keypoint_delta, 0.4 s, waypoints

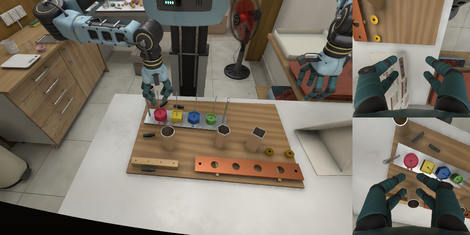R -84 438 476, -1 100 1, 97 0 22, 21, tips 19 -19 131, 19 18 132, -19 18 131, -19 -18 131. L 433 413 459, 0 100 0, 6 0 100, 55, tips 18 36 130, 19 -36 131, -19 -36 131, -19 36 131. Base. Camera 608, -3 76 65, 100 4 0

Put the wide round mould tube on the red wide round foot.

R534533386482501479518501518t500488500i500513500m500512500r500488500 L500500499501501505500501496t500500500i500500500m500499500r500500500 B500500500
